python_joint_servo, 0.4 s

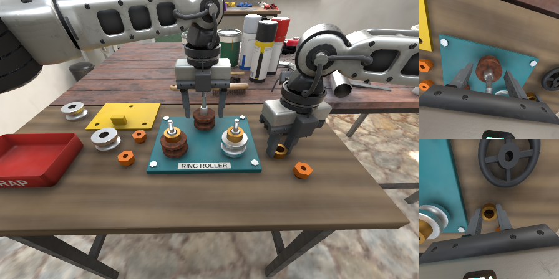R joints 104 45 -98 114 -79 88 -124, 393 -159 815, 0 0 -100, 21 -98 0, 31. L joints 104 11 -93 75 -76 93 -115, 482 13 857, -1 0 -100, 2 -100 0, 71. Torso joints 221. Base. Head 0 43. Camera 123 0 1100, 73 0 -68, 0 -100 0
right.servo_j([1.824, 0.790, -1.705, 1.991, -1.387, 1.538, -2.165])
right.gripper.move(0.031)
left.servo_j([1.814, 0.200, -1.623, 1.308, -1.334, 1.629, -2.011])
left.gripper.move(0.071)
torso.move(0.221)
base.move(0.000, 0.000, 0.000)
head.move(-0.001, 0.752)

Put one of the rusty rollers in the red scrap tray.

right.servo_j([1.824, 0.790, -1.704, 1.991, -1.386, 1.539, -2.164])
right.gripper.move(0.000)
left.servo_j([1.808, 0.203, -1.627, 1.319, -1.344, 1.620, -2.005])
left.gripper.move(0.046)
